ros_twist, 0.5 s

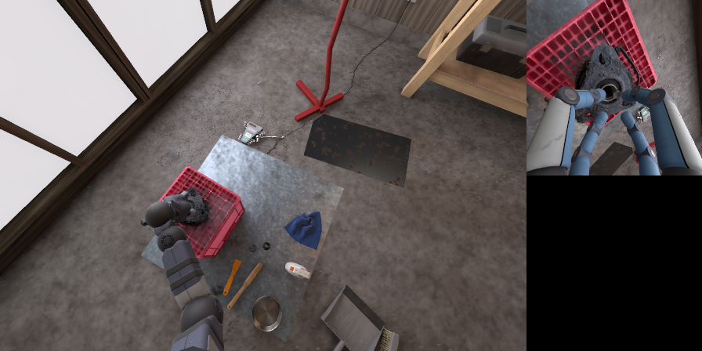R 290 377 444, 21 27 -94, 98 1 22, 39, tips 0 -28 146, 26 0 146, 0 26 146, -26 0 146. Base. Camera 252 21 1213, 34 14 -93, 38 -93 0

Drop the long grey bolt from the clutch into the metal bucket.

twist: {linear: {x: 0.017, y: 0.027, z: -0.059}, angular: {x: -0.27, y: 0.20, z: 0.00}}
gripper: {position: 0.031}
thumb: {thumb_x: 0.000, thumb_y: 0.010, thumb_z: -0.001}
index: {index_x: -0.008, index_y: 0.000, index_z: -0.001}
middle: {middle_x: 0.000, middle_y: -0.008, middle_z: 0.000}
ring: {ring_x: 0.008, ring_y: 0.000, ring_z: 0.000}
cmd_vel: {linear: {x: 0.000, y: 0.000}, angular: {z: 0.000}}
